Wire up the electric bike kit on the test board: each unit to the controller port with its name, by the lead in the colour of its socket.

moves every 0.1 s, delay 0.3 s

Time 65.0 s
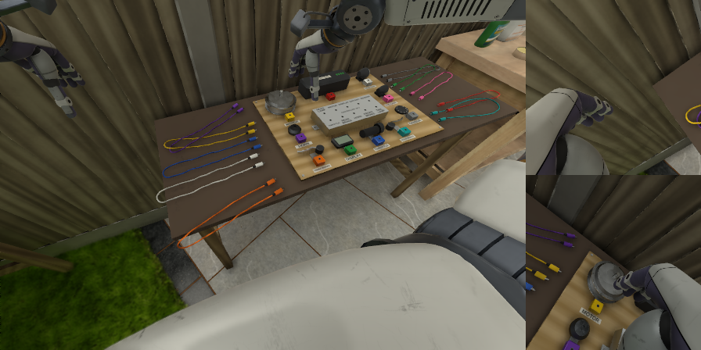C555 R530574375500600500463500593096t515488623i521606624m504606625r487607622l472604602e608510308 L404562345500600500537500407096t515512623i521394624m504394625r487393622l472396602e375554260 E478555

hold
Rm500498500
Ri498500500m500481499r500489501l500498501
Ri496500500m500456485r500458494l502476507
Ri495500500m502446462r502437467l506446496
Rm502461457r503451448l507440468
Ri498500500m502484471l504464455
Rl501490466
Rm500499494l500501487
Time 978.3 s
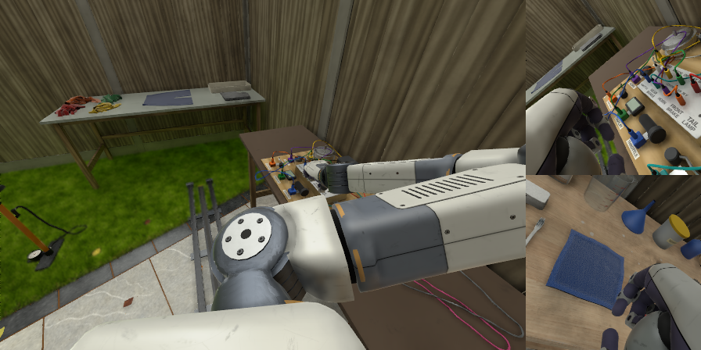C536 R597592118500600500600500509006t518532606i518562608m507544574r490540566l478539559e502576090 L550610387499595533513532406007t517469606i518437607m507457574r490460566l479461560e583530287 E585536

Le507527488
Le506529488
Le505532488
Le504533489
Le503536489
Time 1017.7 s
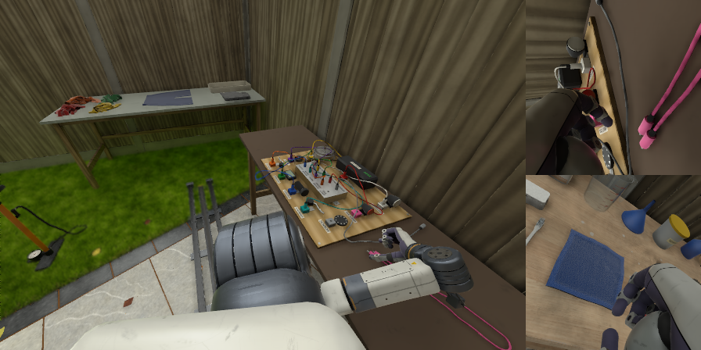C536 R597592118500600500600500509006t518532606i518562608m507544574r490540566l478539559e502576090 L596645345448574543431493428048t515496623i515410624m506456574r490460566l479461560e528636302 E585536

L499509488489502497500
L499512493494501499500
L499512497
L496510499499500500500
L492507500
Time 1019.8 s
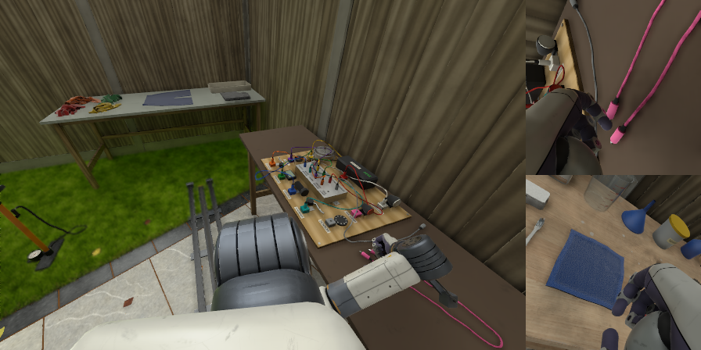C536 R597592118500600500600500509006t518532606i518562608m507544574r490540566l478539559e502576090 L588647338457586527425483436036t516489618i516421613m506456574r490460566l479461560e520639296 E585536

Li501505500e492499510
L500499502t500501499i501503499
Lt500494496i502513494m500500498r500500498l500500498
Lt500501500i500501500m500501500r499500500l500501500
Lt500499501m500500501l500500501
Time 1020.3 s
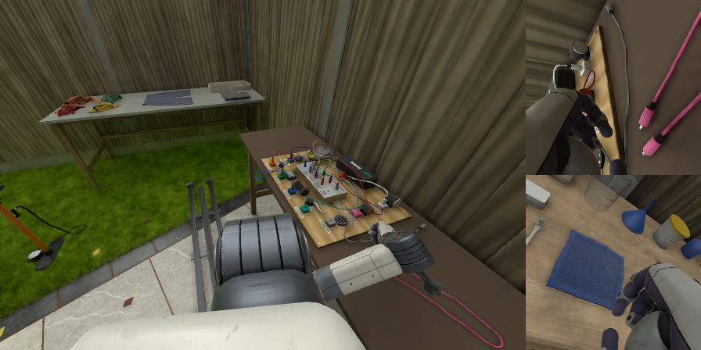C536 R597592118500600500600500509006t518532606i518562608m507544574r490540566l478539559e502576090 L589643348468586539422500437013t517473607i517433608m506456574r490460566l479461560e513639306 E585536

L499503500502500502500t500497499i500502500m499500500r499500500l500500501
L498508499506500504500t500499500i499498501m499500500r500500501
L497515498510499508500r501500500
L497520497513500511500m500500501
L497522497514500512500
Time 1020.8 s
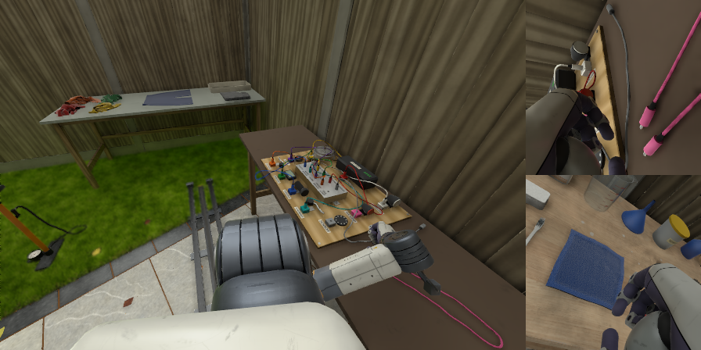C536 R597592118500600500600500509006t518532606i518562608m507544574r490540566l478539559e502576090 L589643348467586540422500437009t517471606i518437607m506456574r490460566l479461560e513639306 E585536

L497522498513500511500
L498520498510500508500
L498517499
L500513500502500501500
L502511501
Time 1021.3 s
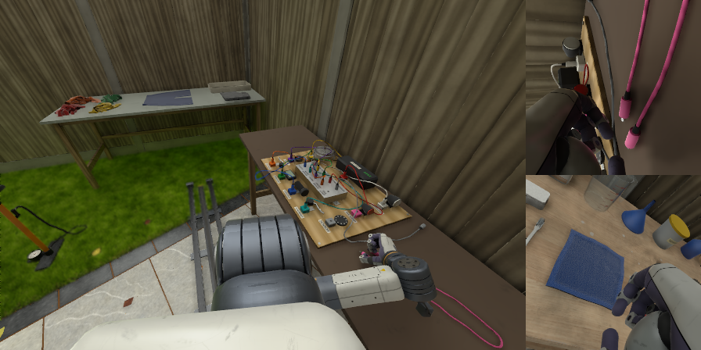C536 R597592118500600500600500509006t518532606i518562608m507544574r490540566l478539559e502576090 L586652348454569556423500437010t517471606i517435608m506457574r491460566l479461560e511639306 E585536

L503508501
hold
Lt501500501
hold
hold
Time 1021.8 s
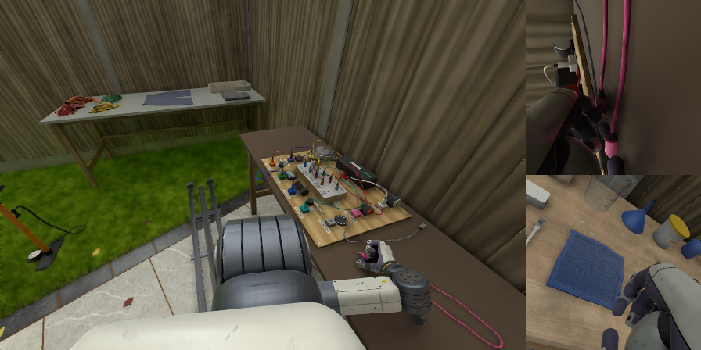C536 R597592118500600500600500509006t518532606i518562608m507544574r490540566l478539559e502576090 L587657348452564560423501437010t517471606i518435607m506457574r491460566l479461560e510639306 E585536

Lt502500501
Li500500501
hold
L500504501t501495500i500505500
hold
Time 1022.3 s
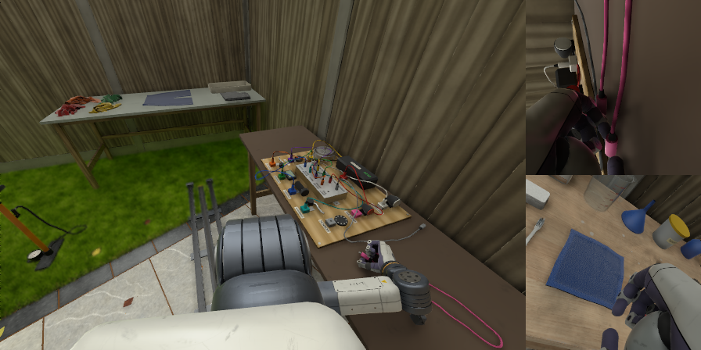C536 R597592118500600500600500509006t518532606i518562608m507544574r490540566l478539559e502576090 L587657348452564560423501437010t516471606i518435607m506457574r491460566l479461560e510639306 E585536

Li501505500
Li501505500
Li501505500
Lt501503500i501505500
Li501505500
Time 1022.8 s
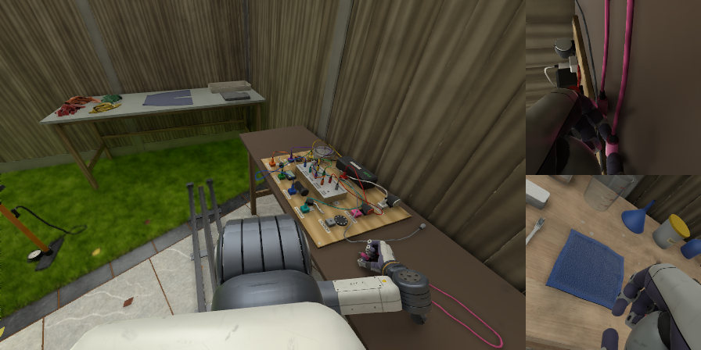C536 R597592118500600500600500509006t518532606i518562608m507544574r490540566l478539559e502576090 L587657348452565560423501437004t517466606i518438608m506457574r491460566l479461560e510639306 E585536

Li500506500
Li500501499
Lt501489495i502510494m500500498r499500499l500500499
Lt503478488i505520486m500500497r500500497l500500497
Lt504472482i506525481m500500497r500500497l501500497
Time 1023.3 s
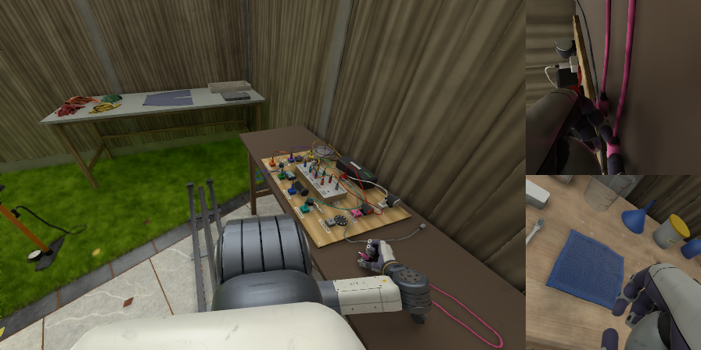C536 R597592118500600500600500509006t518532606i518562608m507544574r490540566l478539559e502576090 L587657348452565560423502437005t517468606i518441608m506457574r491460566l479461560e510639306 E585536

L499502499m500500497r500500497
L499499499i506526480m500500497r500500497l501499498
L499494500t505473480m500500497r500500497l500500498
L500488500i506527479m500500497r500500497l500500498
L500483501t503477483i505524482m500500497r500500497l500500498
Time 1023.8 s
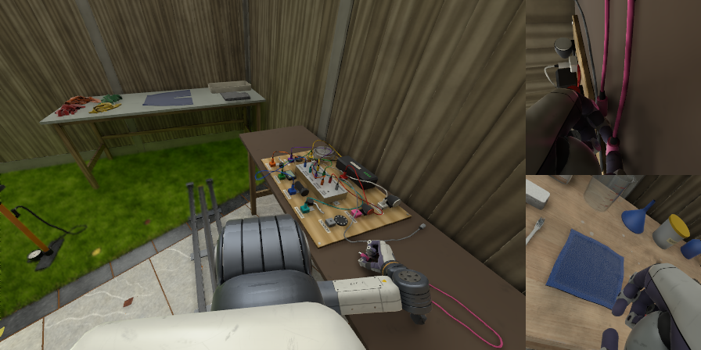C536 R597592118500600500600500509006t518532606i518562608m507544574r490540566l478539559e502576090 L587657348452565560423501437001t517465606i518441607m506457571r490460563l479461557e510639306 E585536

L500481500t502481486i504521485m500500497l500499498
L500484500t501485489i503517489m500500497r500499497l500499498
L500491500t501488492i503514492m500500497l500499498
Lm500499498l500499498
Li503513492r499499499
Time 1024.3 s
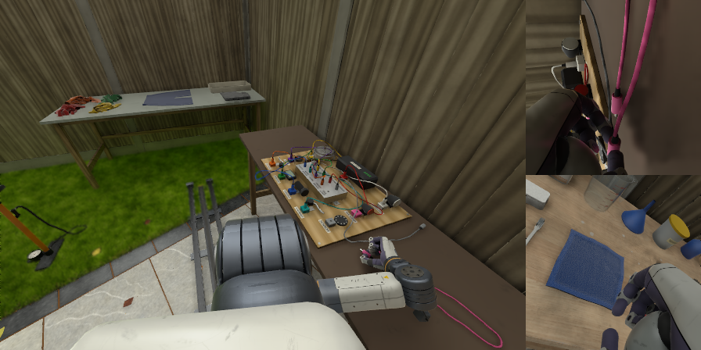C536 R597592118500600500600500509006t518532606i518562608m507544574r490540566l478539559e502576090 L587652348452565559423501437001t518465607i519441608m506457566r490460559l479460553e511639306 E585536

hold
L500498501500499500500
L499488503499497496500m500499500r500498500l500499500
L498474507498495491500
L496460510498492487500e509497505
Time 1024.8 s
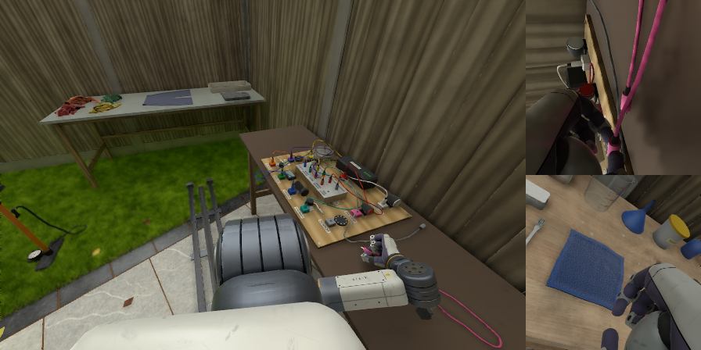C536 R597592118500600500600500509006t518532606i518562608m507544574r490540566l478539559e502576090 L587649348452565559423500437002t519466606i518442608m506456563r490458556l478459551e512639307 E585536

L496452513498490484500e516498498
L495453515497489483500e520499490
L494459516496489483500e520499490
L493467519497489483500t500487492
L493474522497489483500
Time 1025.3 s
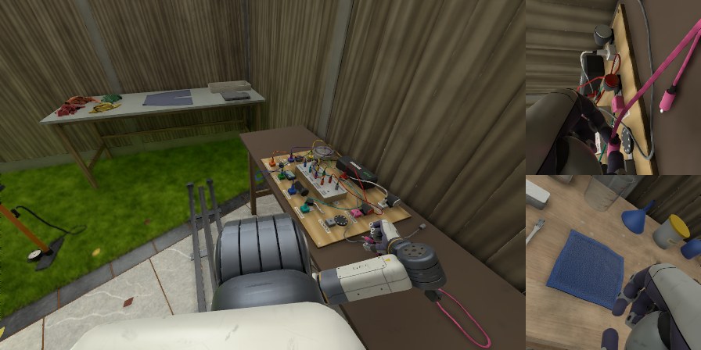C536 R597592118500600500600500509006t518532606i518562608m507544574r490540566l478539559e502576090 L586636351457573553430510429002t518466606i518442608m506455563r490457556l478458551e516638307 E585536

L492481524497489482500
L492485525497489482500
L491489525497489483500e500498508
L491492527497489483500e499498509
L491495528497489483500e499499506
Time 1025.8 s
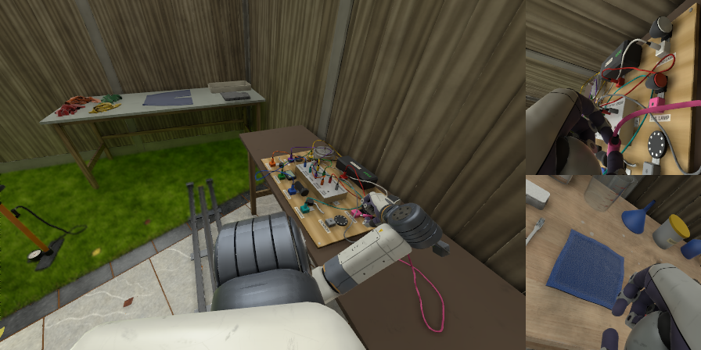C536 R597592118500600500600500509006t518532606i518562608m507544574r490540566l478539559e502576090 L583621361473587541450523417002t518466606i518442608m506455563r490457556l478458551e523637305 E585536

L491497527497489483500
L491498527498489482500
L491499527498489482500
L491500528497489482500
L490501529497489483500e500499505
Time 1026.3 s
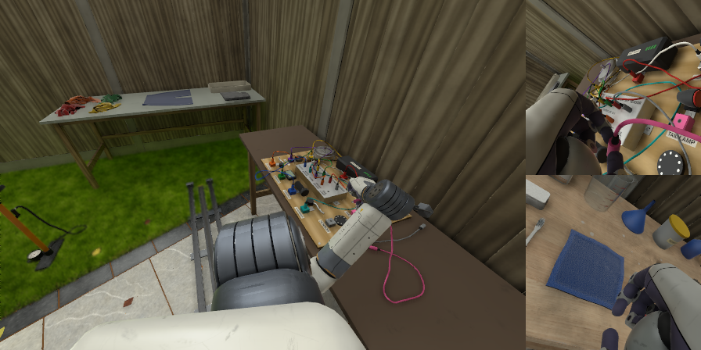C536 R597592118500600500600500509006t518532606i518562608m507544574r490540566l478539559e502576090 L580617373493594532475530408002t518466606i518442608m506455563r490457556l478458551e524636307 E585536

L491503529497489483500e498499506
L490505529497489483500e500499504
L491505528497489482500e505499499
L491507528497489482500e506499498
L491508528497489482500e502499501
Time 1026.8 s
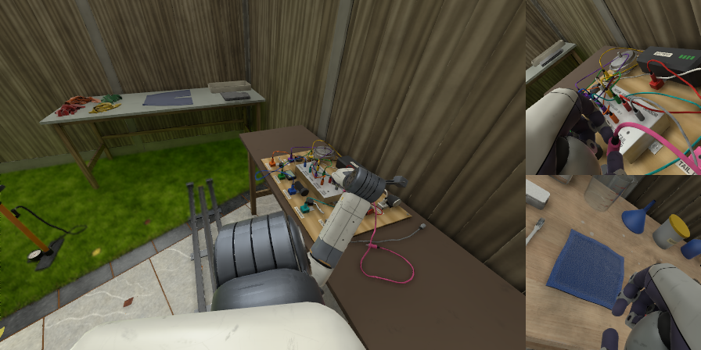C536 R597592118500600500600500509006t518532606i518562608m507544574r490540566l478539559e502576090 L576618387516595528502528404002t518466606i518442608m506455563r490457556l478458551e525636308 E585536

L491511528497489483500e493500507
L491513528497489483500e492500506
L491516526497489483500e498500501
L492521524497489483500
L493526521497490484500
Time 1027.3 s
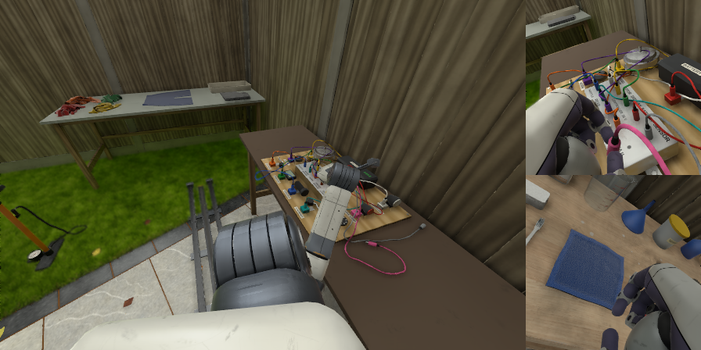C536 R597592118500600500600500509006t518532606i518562608m507544574r490540566l478539559e502576090 L572621401539588528527518405002t518466606i518442608m506455563r490457556l478458551e526635309 E585536

L495524516498492486500t502485491i503514491
L496519512499493490500i503514492
L498511507499496495500t501487492i503513493
L499505502
L500500500500500500500
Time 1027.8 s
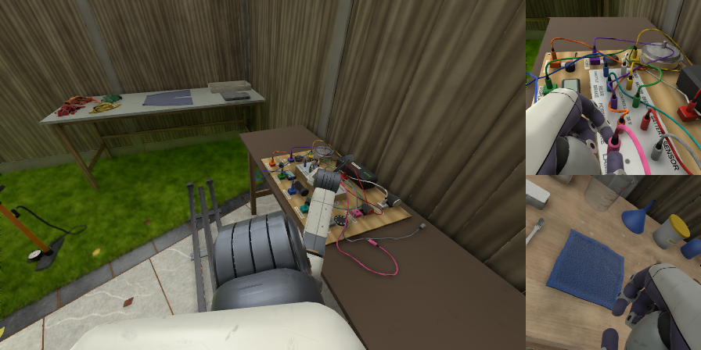C536 R597592118500600500600500509006t518532606i518562608m507544574r490540566l478539559e502576090 L569631413557576532545503411002t518466606i518442608m506455563r490457556l478458551e526635307 E585536

hold
hold
hold
hold
hold
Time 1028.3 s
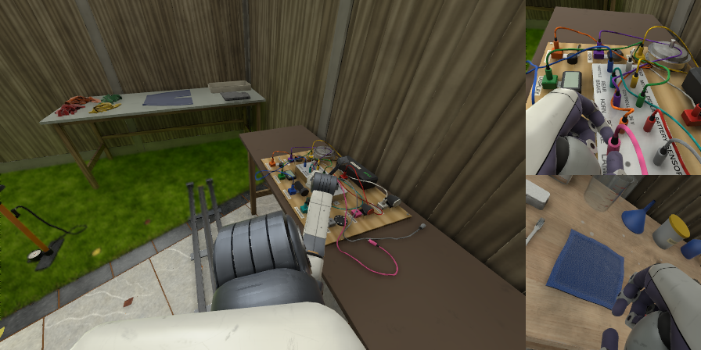C536 R597592118500600500600500509006t518532606i518562608m507544574r490540566l478539559e502576090 L569634415559574533549500413002t517466606i518442608m506455563r490457556l478458551e527635306 E585536

hold
L507506504
L514513507499500499500
L516517508
L512516507
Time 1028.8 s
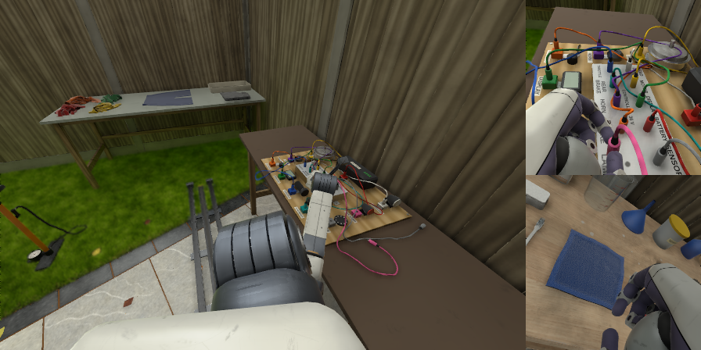C536 R597592118500600500600500509006t518532606i518562608m507544574r490540566l478539559e502576090 L569634415559574533549500413002t517465606i518442608m506455563r490457556l478458551e527635306 E585536

L506513504
L502510501
L500508499
L500507499
Lt502484491i503516490
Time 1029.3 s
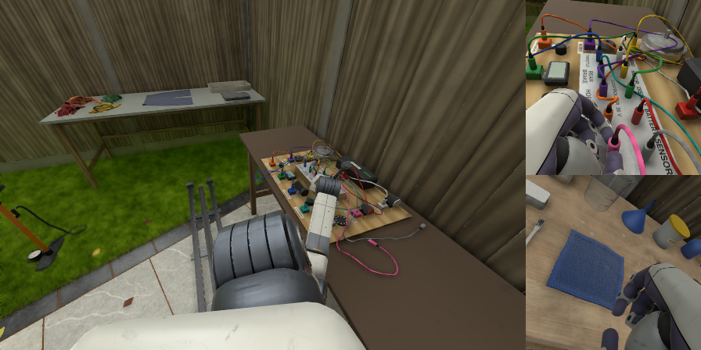C536 R597592118500600500600500509006t518532606i518562608m507544574r490540566l478539559e502576090 L575641418560574532548499413002t517465606i518442608m506455563r490457556l478458551e529634307 E585536

Lt503481489i504519488
L500503500t503479487i504521486
Lt504476485i505523483
Lt504474482i506525480
Lt504472479i506527477
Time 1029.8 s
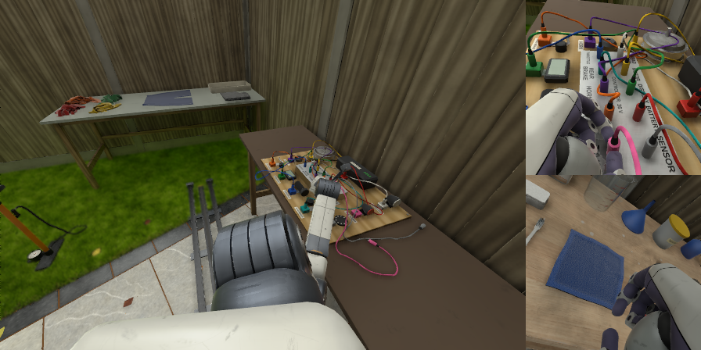C536 R597592118500600500600500509006t518532606i518562608m507544574r490540566l478539559e502576090 L575642418560573533549499413002t517465606i519442608m506455563r490457556l478458551e529635307 E585536

hold
L501504500
L501505500500499501500
L501506500500497501500
L501507499500494501500
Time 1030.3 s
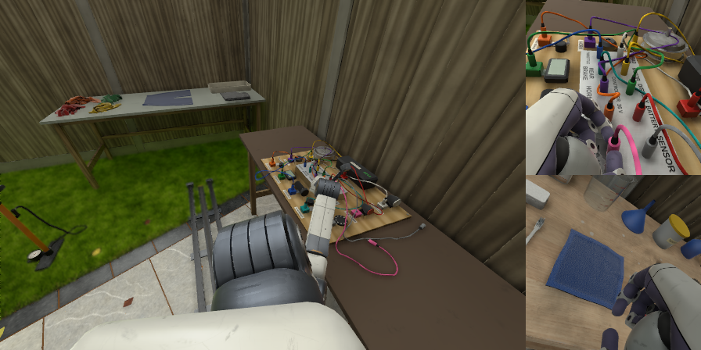C536 R597592118500600500600500509006t518532606i518562608m507544574r490540566l478539559e502576090 L575642418560573533549499413002t517464606i519441609m506455563r490457556l478458551e529635307 E585536

L501508499500492501500
L501509499499490501500
L501510500499488500500
L501510500499487500500e516495493
L501509499499487501500e515495494
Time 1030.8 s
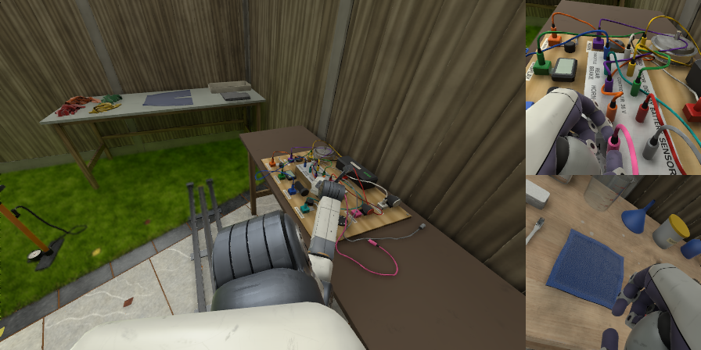C536 R597592118500600500600500509006t518532606i518562608m507544574r490540566l478539559e502576090 L575643418556573539556501417001t517464606i519441609m506455563r490457556l478458551e532634305 E585536

L501509500498490501500
hold
L501509500499498500500
hold
hold
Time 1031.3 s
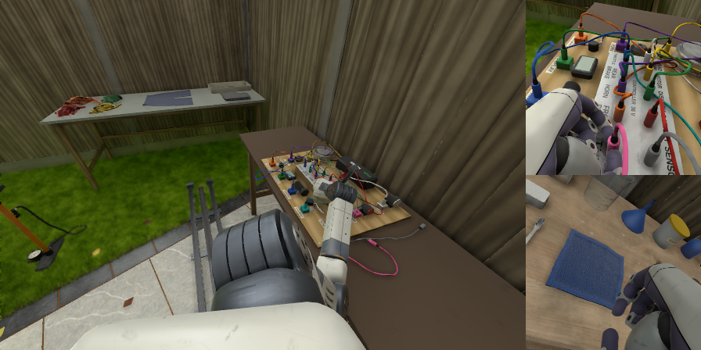C536 R597592118500600500600500509006t518532606i518562608m507544574r490540566l478539559e502576091 L575643418548573548570501429001t518464605i519441609m506455563r490457556l478458551e540631302 E585536

Lt504473480i506528476
L500506500
L500505500499501501500
L500505501499508501500
L500505502499515501500
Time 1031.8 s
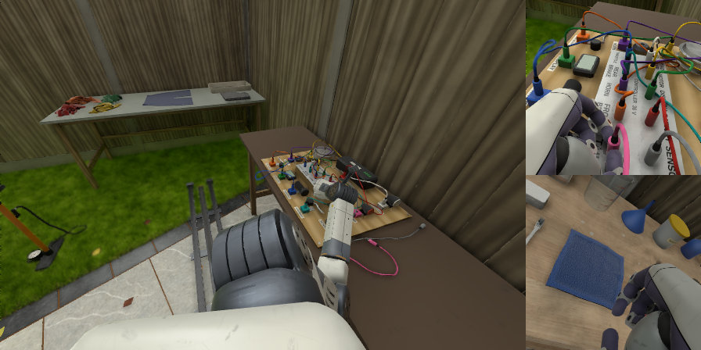C536 R597592118500600500600500509006t518532606i518562608m507544574r490540566l478539559e502576090 L575644418548573549571501430001t518464606i519441609m506455563r490457556l478458551e540631302 E585536

L499505502500519500500
L500506501500519500500
L500507500500509500500
L501509500499497500500
L502510499499489500500
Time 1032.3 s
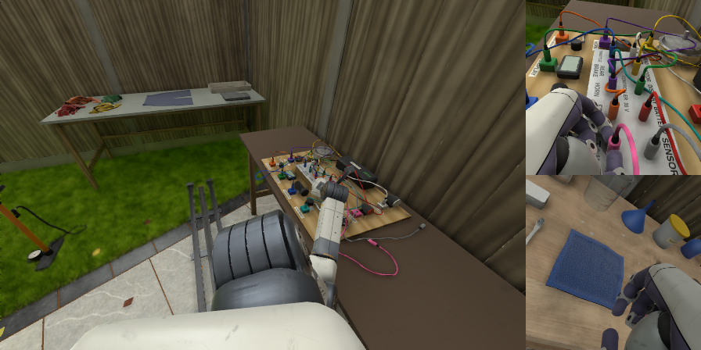C536 R597592118500600500600500509006t518532606i518562608m507544574r490540566l478539559e502576090 L575644418556573539556501417001t518464606i519441608m506455563r490457556l478458551e534634304 E585536

L502512499499486501500
L501512499499486501500
L501513499498486500500
L501513500498491500500
hold
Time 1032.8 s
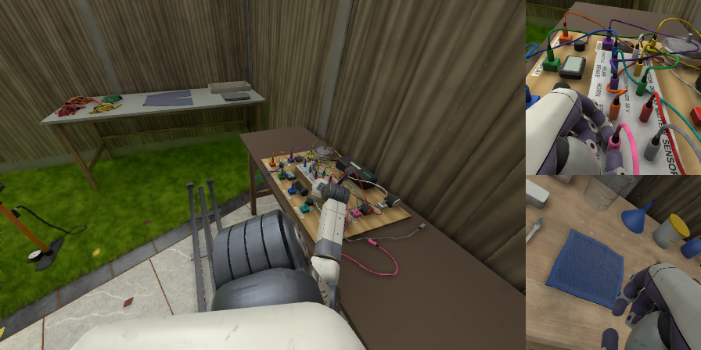C536 R597592118500600500600500509006t518532606i518562608m507544574r490540566l478539559e502576091 L575644418552573544563502422001t518464605i519441608m506455563r490457556l478458551e536633303 E585536

hold
hold
L500508500t504476484i505526480r500500499
L499504501t503480488i504523485m500500499
L499501501t502484491i503519488l500500499
L499498501499499500500t502488494i502515491
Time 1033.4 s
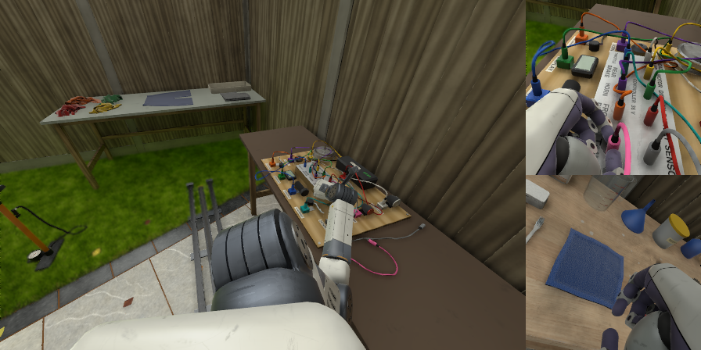C536 R597592118500600500600500509006t518532606i518562608m507544574r490540566l478539559e502576091 L575644419548573549570502429001t517464605i519441609m506455563r490457556l478458551e542631302 E585536

Lt502490495i502513492
L500498501t502492496i501510494l501500500
Lt501494497i500507495
Lt502497499i500504497m500500501l500500501
Lt502496499i501505497r500500501
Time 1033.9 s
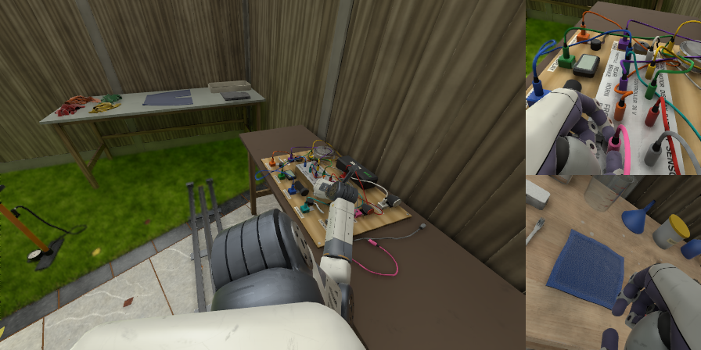C536 R597592118500600500600500509006t518532606i518562608m507544574r490540566l478539559e502576090 L575644418547574548571501430002t517465606i519442609m506455562r490457555l478458550e542630301 E585536

Lt501498499i501503499
L500500500t500499500i500500501m500500499r500500499l501500499
Lt500502500i500498500r500500499
L501500499t500504501i500496499
L498495496i500497499
L492487490t500501500i499497500m500501502r500501502l500501501
L488477485500501502500t501500499m500502506r500501504l500502505
L487471481500504504500i499499500m500501508r500502507l501503505e494504493
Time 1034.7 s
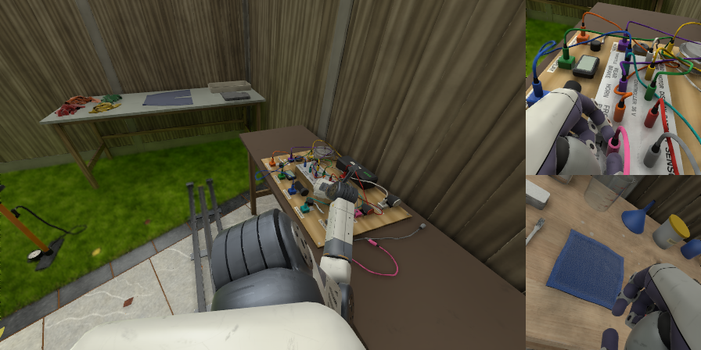C536 R597592118500600500600500509006t518532606i518562608m507544574r490540566l478539559e502576090 L575644418547574549571501430006t516468606i519440609m506455562r490457555l478458550e542630301 E585536

L491467481500508508500t501500500i500500499m500500508r500500505l501501505e493504498
L498469483500511511500m500500506r500500502e493503503
L504472486500514514500m500500502r500500502l500500502
L508476487500515515500m500500502l500500502
L509481487500515515500r499500502e489502514
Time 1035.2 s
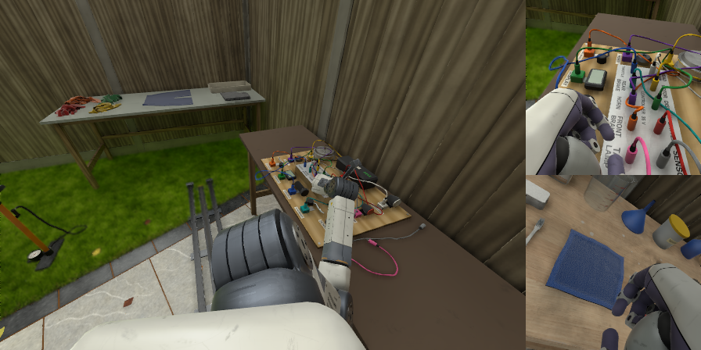C536 R597592118500600500600500509006t518532606i518562608m507544574r490540566l478539559e502576090 L570633411546576546567505426007t517469606i518437608m506456570r490459562l479461555e540632298 E585536

L511484485500514515500m500500502r499500502l500500502e488502513
L511487484500515515500
L513490483500515515500r500501501
L513492482500515515500l501500501
L514493481500514515500r500501501
